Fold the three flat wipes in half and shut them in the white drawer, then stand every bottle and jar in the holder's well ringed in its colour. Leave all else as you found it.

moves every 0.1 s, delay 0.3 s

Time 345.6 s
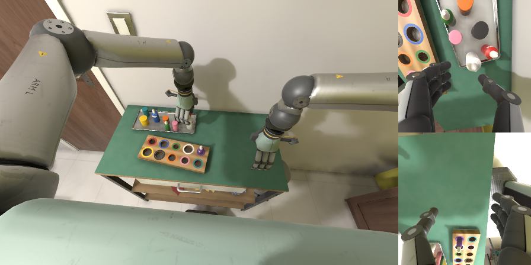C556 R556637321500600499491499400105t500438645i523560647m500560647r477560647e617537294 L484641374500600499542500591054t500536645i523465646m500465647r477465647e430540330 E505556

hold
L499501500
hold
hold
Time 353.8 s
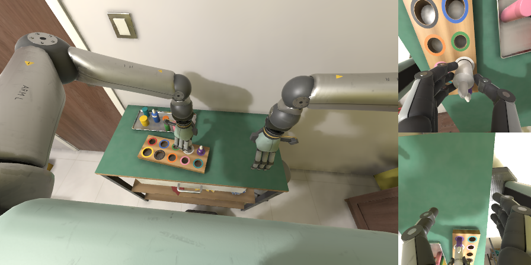C556 R556637321500600499491499400105t500438645i523560647m500560647r477560647e617537294 L483651340500600500542500591035t500526645i523480646m500473647r477480646e418545328 E505556

L499505499
L499505499
L499504499
L499503499
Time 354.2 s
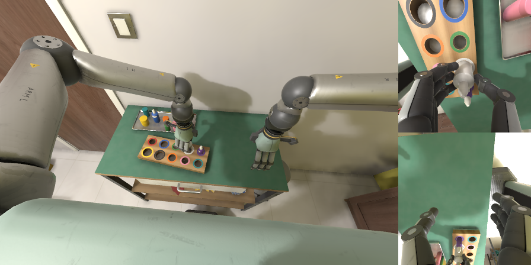C556 R556637321500600499491499400105t500438645i523560647m500560647r477560647e617537294 L483654340500600500543500591035t500526645i523480646m500473647r477480646e419547329 E505556

hold
L500500499
hold
hold
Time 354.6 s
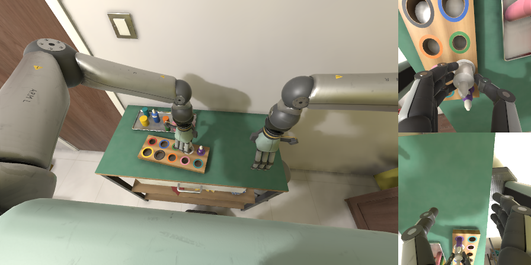C556 R556637321500600499491499400105t500438645i523560647m500560647r477560647e617537294 L483655340500600500542500591035t500526645i523480646m500473647r477480646e419548329 E505556

hold
L499499499t500497499m500504499
Lt500499500m500501500
Lt500501500i500499500m500499500r500499500
Lt500501500
Lt500502500i500498500m500499500r500498500
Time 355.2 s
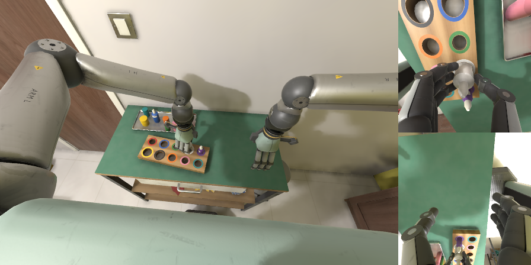C556 R556637321500600499491499400105t500438645i523560647m500560647r477560647e617537294 L483655340500600500542500591035t500526645i523480646m500473647r477480646e419548329 E505556

Li500498500m500499500r500498500
Lt500505500i500494500m500495500r500494500
Lt500508500i500489501m500493500r500489501
Li500490501r500489501
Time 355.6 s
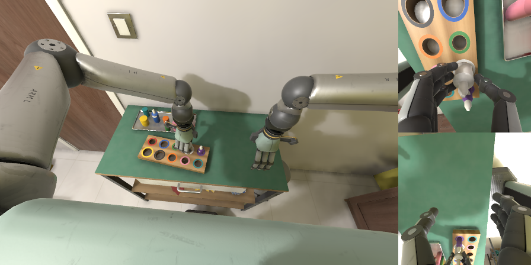C556 R556637321500600499491499400105t500438645i523560647m500560647r477560647e617537294 L483655340500600500542500591039t500528645i523478646m500471647r477479646e419548329 E505556

Li500493501m500498500
Li500496500m500500499
hold
hold
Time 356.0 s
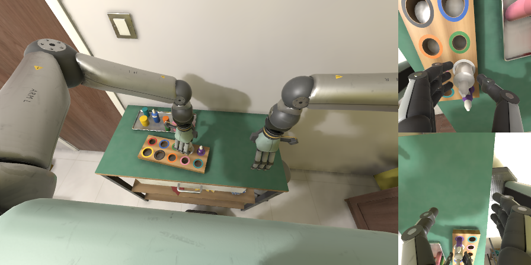C556 R556637321500600499491499400105t500438645i523560647m500560647r477560647e617537294 L483655340500600500542500591051t500534645i523468647m500465647r477468647e419548329 E505556

hold
L499491499
L499483499
L500477499
L500475499
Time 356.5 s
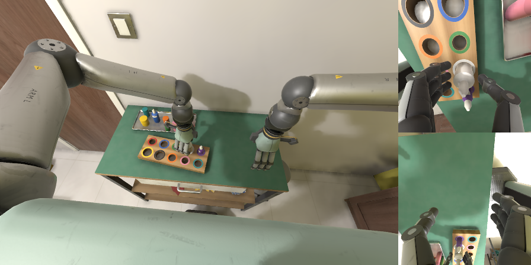C556 R556637321500600499491499400105t500438645i523560647m500560647r477560647e617537294 L483655340500600500542500591052t500535645i523466646m500466646r477466647e419548329 E505556

L499477499
L499481500i500501500m500501500
L497485504500496500500
L493489510500492500500t500499500r500501500
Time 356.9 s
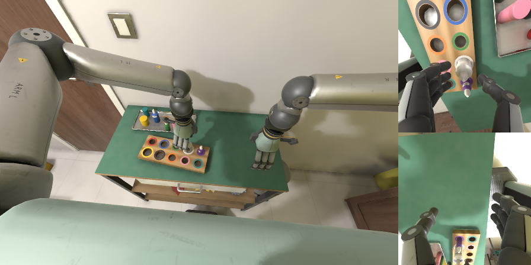C556 R556637321500600499491499400105t500438645i523560647m500560647r477560647e617537294 L483644340500600500542500591052t500535645i523466646m500466646r477466647e417541328 E505556

L489491518500487500500m500501500
L485493524500483500500i500501500m500501500
L483495527500482500500t500497499r500502499
L484497527500482500500t500499500m500501500r500501500
